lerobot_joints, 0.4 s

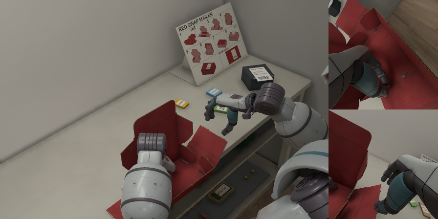R joints 37 26 -15 137 9 -87 36, 624 -169 175, 27 11 -96, 96 -9 27, 61, tips 21 17 154, 30 98 154, 6 98 155. L joints 63 36 -47 108 53 -81 -46, 671 122 31, 28 31 -91, -4 95 31, 65, tips 18 -33 155, 29 -51 145, 3 -185 131. Torso joints 444. Base. Camera -90 835 1154, 56 -57 -60, -71 -70 0
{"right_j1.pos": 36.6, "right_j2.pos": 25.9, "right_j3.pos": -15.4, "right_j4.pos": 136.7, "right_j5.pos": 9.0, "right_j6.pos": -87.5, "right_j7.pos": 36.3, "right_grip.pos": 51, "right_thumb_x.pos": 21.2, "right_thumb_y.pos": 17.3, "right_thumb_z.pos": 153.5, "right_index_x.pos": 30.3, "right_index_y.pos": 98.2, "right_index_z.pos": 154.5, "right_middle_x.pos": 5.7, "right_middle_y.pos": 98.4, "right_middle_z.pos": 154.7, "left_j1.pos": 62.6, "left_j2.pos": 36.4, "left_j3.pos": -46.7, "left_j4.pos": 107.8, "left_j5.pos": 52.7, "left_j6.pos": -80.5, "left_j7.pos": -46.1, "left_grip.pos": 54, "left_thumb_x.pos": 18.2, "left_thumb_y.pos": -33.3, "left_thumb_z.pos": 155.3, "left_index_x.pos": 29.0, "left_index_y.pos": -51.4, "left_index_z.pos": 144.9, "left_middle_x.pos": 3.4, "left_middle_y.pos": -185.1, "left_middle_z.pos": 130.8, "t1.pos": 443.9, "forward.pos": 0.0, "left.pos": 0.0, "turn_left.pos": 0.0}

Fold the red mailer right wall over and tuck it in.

{"right_j1.pos": 37.9, "right_j2.pos": 25.3, "right_j3.pos": -17.2, "right_j4.pos": 136.2, "right_j5.pos": 7.7, "right_j6.pos": -87.9, "right_j7.pos": 35.7, "right_grip.pos": 51, "right_thumb_x.pos": 21.3, "right_thumb_y.pos": 17.4, "right_thumb_z.pos": 153.5, "right_index_x.pos": 30.2, "right_index_y.pos": 98.0, "right_index_z.pos": 154.4, "right_middle_x.pos": 5.7, "right_middle_y.pos": 98.5, "right_middle_z.pos": 154.8, "left_j1.pos": 64.4, "left_j2.pos": 34.9, "left_j3.pos": -49.6, "left_j4.pos": 106.0, "left_j5.pos": 49.3, "left_j6.pos": -84.4, "left_j7.pos": -44.9, "left_grip.pos": 42, "left_thumb_x.pos": 19.1, "left_thumb_y.pos": -45.7, "left_thumb_z.pos": 153.5, "left_index_x.pos": 29.1, "left_index_y.pos": -42.3, "left_index_z.pos": 139.1, "left_middle_x.pos": 7.4, "left_middle_y.pos": -175.7, "left_middle_z.pos": 139.6, "t1.pos": 443.2, "forward.pos": 0.0, "left.pos": 0.0, "turn_left.pos": 0.0}
